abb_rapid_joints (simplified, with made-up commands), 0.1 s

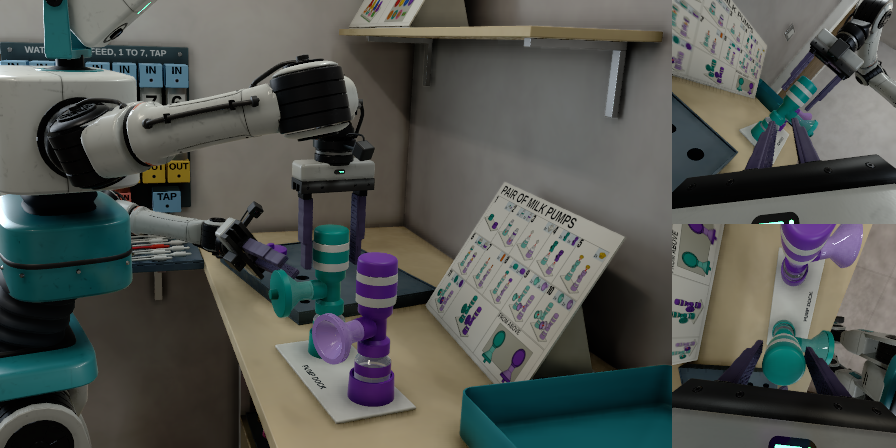R joints 112 49 -108 109 103 -84 -26, 431 -219 175, 0 0 -100, -99 11 0, 78. L joints 27 34 -57 99 135 -31 -45, 415 -81 122, 14 -99 0, -64 -9 76, 29. Torso joints 379. Base. Camera -149 -1214 529, 49 83 -25, 87 -50 3
T_ROB_R: MoveAbsJ [112.2,48.5,-108.3,109.5,103.1,-84.1,-25.7], v10, fine, tool0;
T_ROB_R: g_MoveTo 77.6;
T_ROB_L: MoveAbsJ [27.1,33.6,-56.9,99.4,134.7,-30.8,-44.9], v10, fine, tool0;
T_ROB_L: g_MoveTo 28.9;
Set_torso [379.2];
Set_base [0.0,0.0,0.0];

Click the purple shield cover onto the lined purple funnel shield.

T_ROB_R: MoveAbsJ [112.4,48.5,-108.2,109.4,103.4,-84.4,-25.6], v10, fine, tool0;
T_ROB_L: MoveAbsJ [28.1,34.1,-57.6,99.3,134.4,-31.1,-44.0], v40, fine, tool0;
Set_base [-0.1,0.0,0.0];
